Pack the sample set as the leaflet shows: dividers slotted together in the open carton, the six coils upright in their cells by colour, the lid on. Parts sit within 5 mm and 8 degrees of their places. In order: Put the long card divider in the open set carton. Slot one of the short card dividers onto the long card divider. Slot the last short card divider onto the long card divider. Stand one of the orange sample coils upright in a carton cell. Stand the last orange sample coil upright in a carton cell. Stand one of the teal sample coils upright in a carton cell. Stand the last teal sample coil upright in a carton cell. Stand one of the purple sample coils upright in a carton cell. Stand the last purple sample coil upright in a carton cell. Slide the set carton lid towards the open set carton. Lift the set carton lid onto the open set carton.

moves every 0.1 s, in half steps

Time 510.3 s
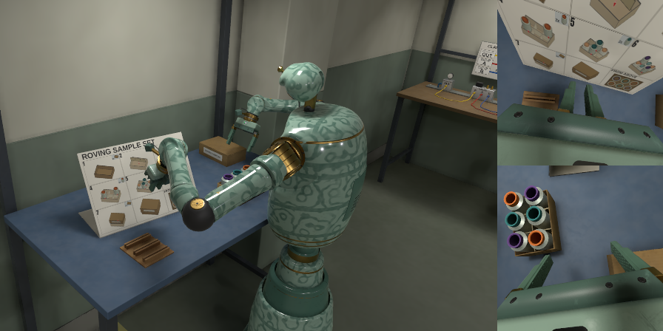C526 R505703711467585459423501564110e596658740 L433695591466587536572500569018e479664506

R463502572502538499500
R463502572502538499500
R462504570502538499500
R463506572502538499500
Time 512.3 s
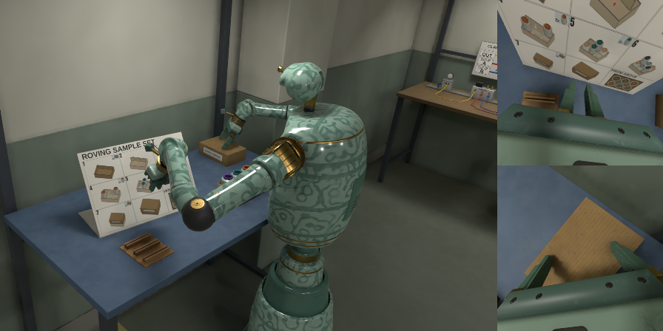C526 R486718752451587492484500599110e584666738 L433695591466587536572500569018e479664506

R501510497
hold
hold
R501508497502498499500
R503510490502490499500
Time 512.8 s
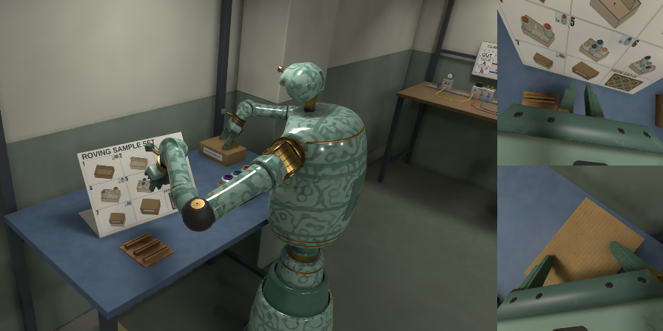C526 R486718751450586492483500599109e584666738 L433695591466587536572500569018e479664506

R504510482501482497500
R508512474501474497500
R509512470502468499500
R509512465501464497500
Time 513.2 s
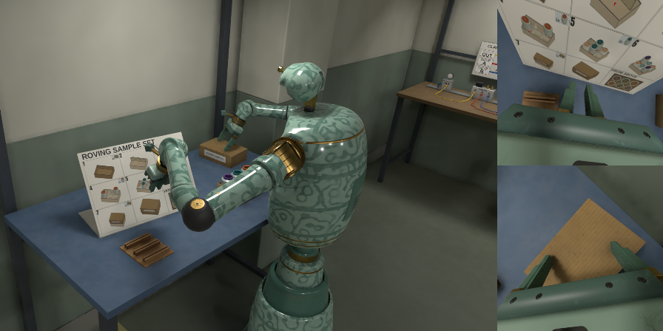C526 R487718746452586482465500594109e584666738 L433695591466587536572500569018e479664506

R511512465501462497500
R511512463502460499500
R511512463502460499500
R511512463501460497500
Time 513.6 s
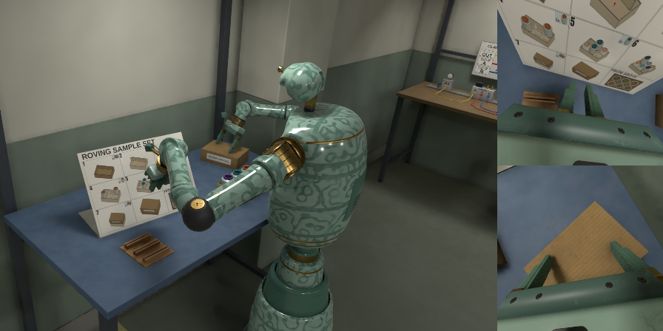C526 R489718739459586470441500581109e582666738 L433695591466587536572500569018e479664506

R512512462504460499500
R513512464502460499500
R513512464502460499500
R511512465502460499500
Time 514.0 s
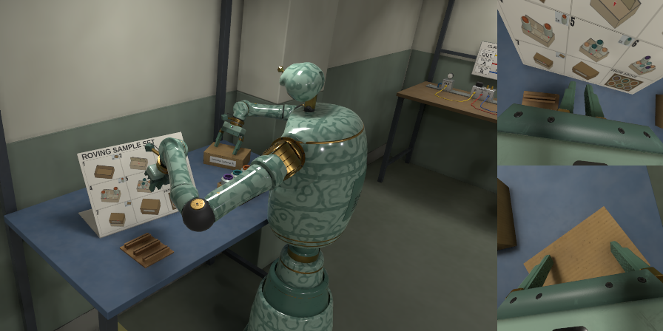C526 R491718731469586460421500561109e579665738 L433695591466587536572500569018e479664506

R511512465502460499500
R513512464502460499500
R513512464502460499500
R511510465502460499500
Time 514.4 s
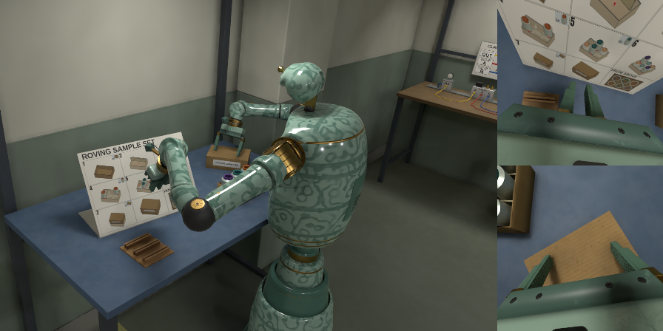C526 R494718725481587454407500538109e575664737 L433695591466587536572500569018e479664506

R513510464502460499500
R513510464500460500500
R514510466500460500500
R514510466500460500500
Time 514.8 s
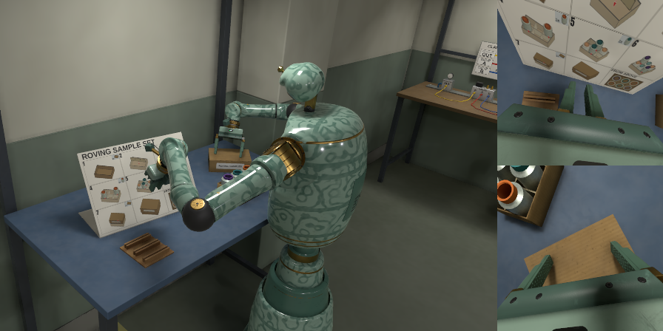C526 R496718718495587450401500511109e571663737 L433695591466587536572500569018e479664506

R514510466502460499500
R514510468502460499500
R514510468500460500500
R513510470500462500500
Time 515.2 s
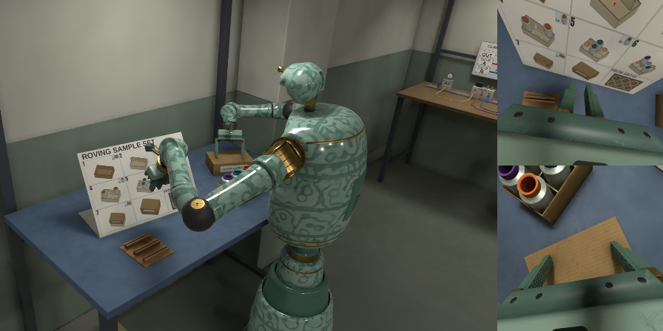C526 R498718711508587451401500483109e566662736 L433695591466587536572500569018e479664506

R512510473500464500500
R511510475500470500500
R509510482500476500500
R507510489500486500500
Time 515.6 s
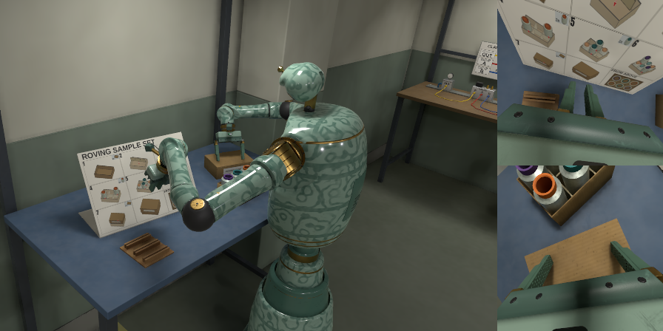C526 R499718707517587453406500466109e562660735 L433695591466587536572500569018e479664506

hold
R503510497500496500500
hold
R504506499 L500500500500500500540
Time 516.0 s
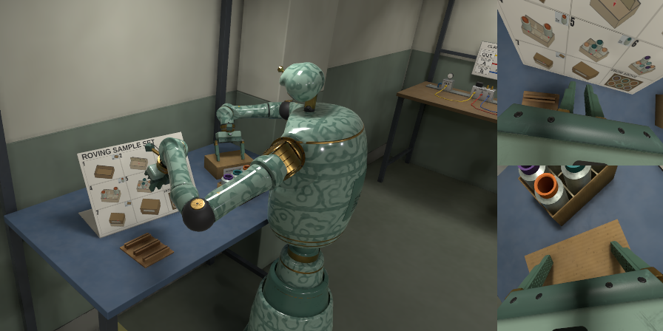C526 R500718707517587454406500465109e562660734 L433695591466587536572500569018e479664506

R504490499 L500500500500500500540
R504468499500498500460 L500498500500500500537
R501438497500500500460
R501424497500500500463
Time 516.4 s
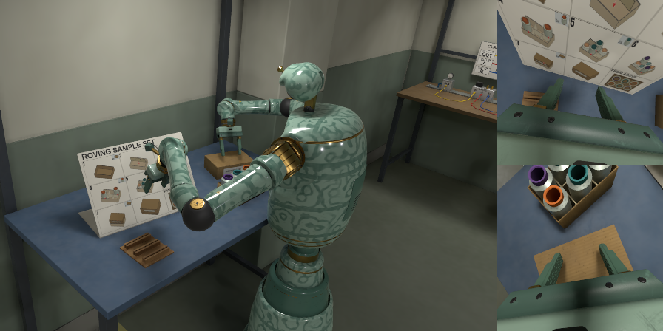C526 R500709707518587454407500464070e562657735 L433694591466587536572500569062e479664506

R502432499
R502450499
R502472499
hold
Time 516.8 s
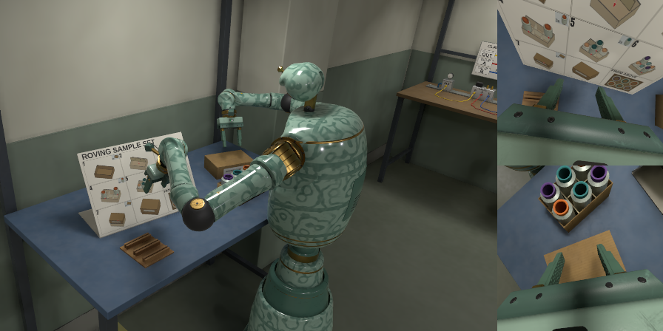C526 R500701707518587454407500464062e563652736 L433694591466587536572500569062e479664506

hold
hold
R500500500
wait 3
B499498498
B494494493
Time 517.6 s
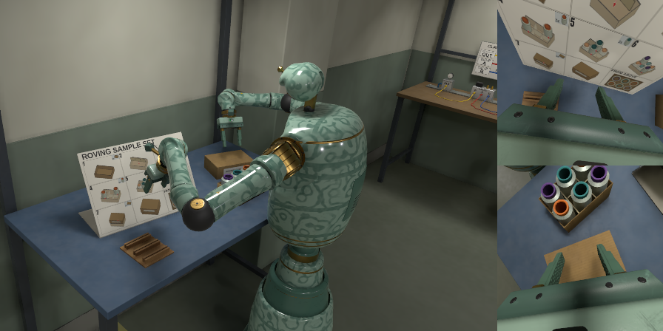C526 R500701707518587454407500464062e563652737 L433695592466587537572499569062e479664506

B487488487
B480481479
L507496502 B474475473
B469471468
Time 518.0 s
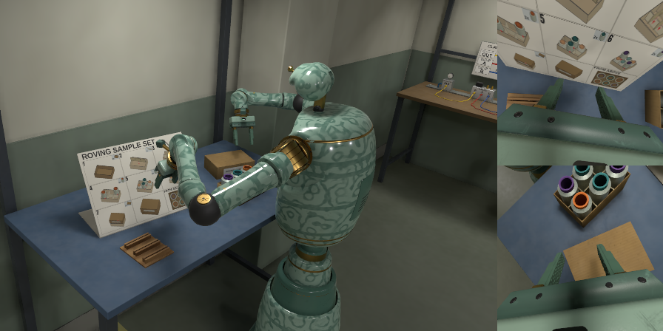C526 R517701714515587453405500470062e581652740 L443695603468587538576499565062e484664515

B465468464
B463466462
B462465461
B463466462
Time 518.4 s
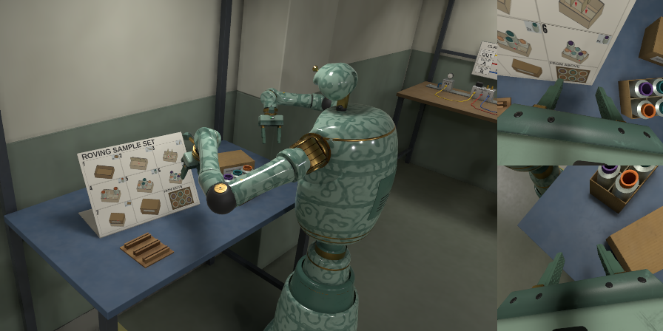C526 R550701726510587451402500481062e617652744 L465694623472587542583500556062e495664532

B466468464
B469471468
B474476473
B480481479
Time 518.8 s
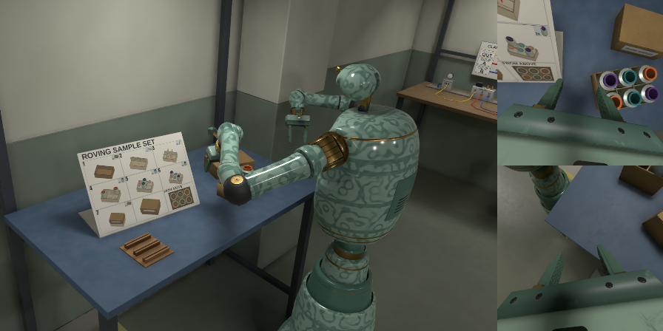C526 R580701733505587451400500490062e648652745 L485694639476587544588500548062e506664545

B486487485
B493493493
hold
hold
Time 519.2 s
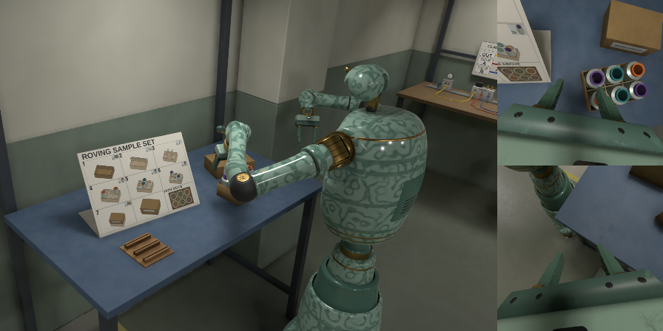C526 R588701734503587451400500493062e657652744 L491694643478587545589500545062e509664548

hold
hold
hold
hold
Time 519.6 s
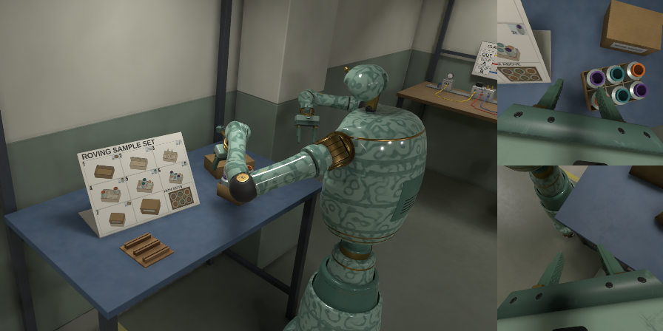C526 R588701734504587451400500493062e657652744 L491694643478587545589500545062e510664548

R497502499501504497500
R494504500504510494500
R490506501508516491500
R486508503509520489500
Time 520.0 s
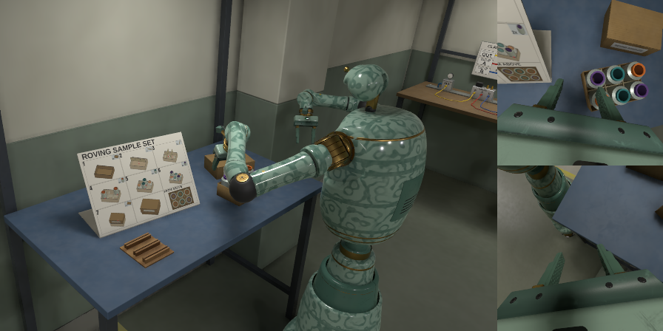C526 R587702734504588453400504499062e655652744 L491694643478587545589500545062e509664548

R482510504510526486500
R478512503513532483500e480494498
R476512504515538482500e476492498
R472512503517542482500e475496496
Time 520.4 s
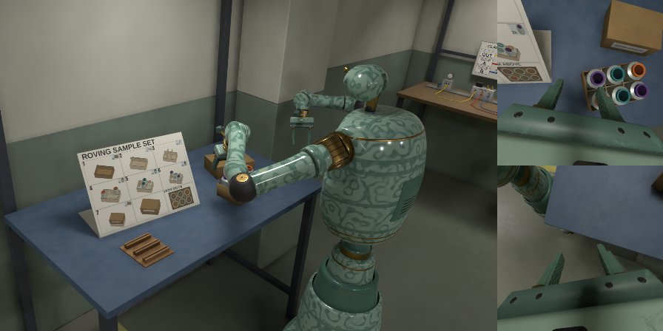C526 R582704735505591460404515523062e651651744 L491694643478587545589500545062e509664548

R468514505520548483500e469498496
R464516506521552482500e471496495
R462514507524556483500e468494494
R460514507525560485500e468496492
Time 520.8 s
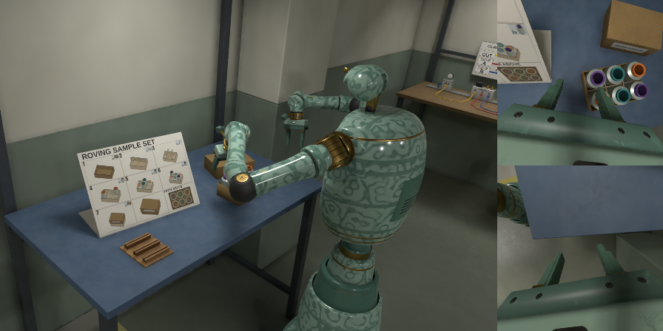C526 R574708736505596472422521559062e644651743 L491695643478587545589500545062e509664548

R458510506526564489500e465494491
R456510507525566492500e463494489
R453508505526566495500e465494489
R451508506525568500500e466492488
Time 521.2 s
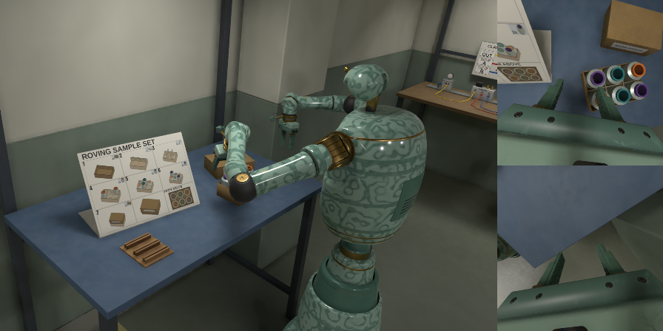C526 R565710738503599489461511591062e635649740 L491695643478587545589500545062e509664548

R451504504525568504500e464492487
R450502502523570507500e463492485
R450500502523568511500e465492484
R450496502522564514500e467490484
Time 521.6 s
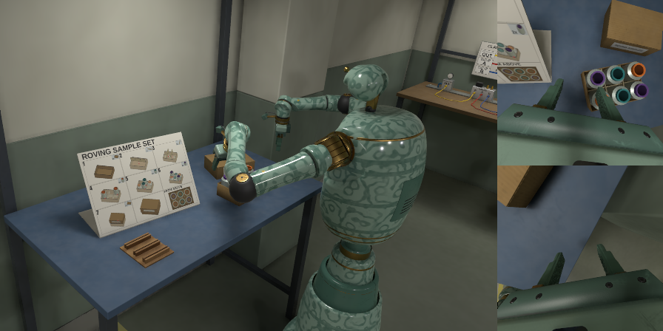C526 R555711739498600504504496600062e627648737 L491695643478587545589500545062e509664548

R453494499518560517500e467490484
R454494496515558520500e470492485
R455492498514556523500e471492484
R459490497513550521500e473492484
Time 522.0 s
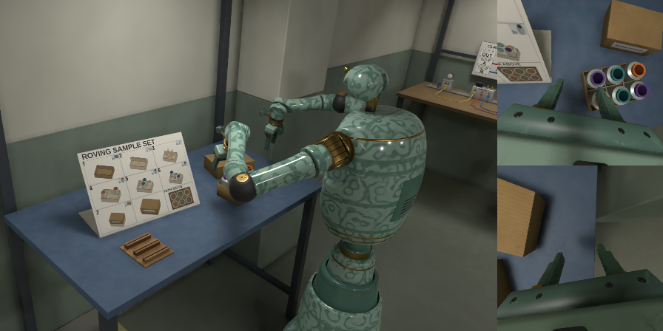C526 R544710739490597521552487584062e621646734 L491695643478587545589500545062e509664548

R460488495512546521500e475492483
R465490495508540523500e478494486
R469490496505534521500e483494489
R473492494505530520500e483494489
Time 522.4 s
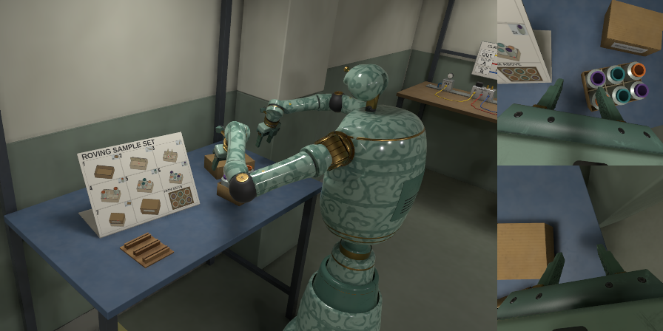C526 R536708738484594531577492564062e616644730 L491694643478587545589500545062e509664548

R477492495505526515500e486496490
R482492496505520513500e491496492
R488494496501514510500e494498496
R493496498500508506500e497498497
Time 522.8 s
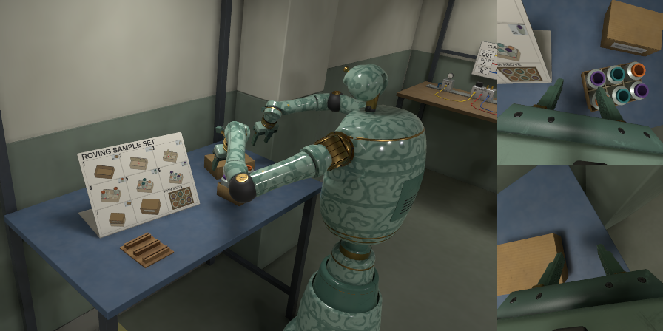C526 R532707737480591536586499550062e613643729 L491694643478587545589500545062e509664548

R497498499
hold
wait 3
R502500499
hold
